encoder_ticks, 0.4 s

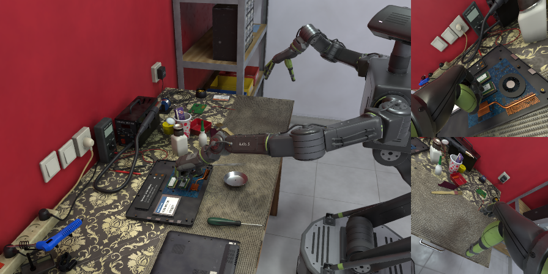R joints 79 56 -50 125 68 -102 58, 439 -226 219, 0 0 -100, 100 0 0, 96, tips 15 -12 123, 21 106 124, 4 106 125, -13 107 122, -28 104 102. L joints 92 43 -114 64 67 -31 46, 692 345 29, 17 1 -99, -98 -6 -17, 0, tips 21 -44 80, 17 -51 125, 6 -44 74, -10 -40 66, -23 -39 60. Torso joints 289. Camera 285 1382 880, 26 -82 -52, -96 -29 -2
2945,2687,1476,3471,2822,893,2703,96,15,-12,123,21,106,124,4,106,125,-13,107,122,-28,104,102,3096,2537,755,2780,2816,1698,2571,0,21,-44,80,17,-51,125,6,-44,74,-10,-40,66,-23,-39,60,289

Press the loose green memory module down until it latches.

2946,2687,1477,3471,2822,893,2703,96,15,-12,123,21,106,124,4,106,125,-13,107,122,-28,104,102,3095,2540,753,2791,2804,1694,2584,0,21,-44,80,17,-47,124,6,-43,75,-10,-40,66,-22,-39,60,289
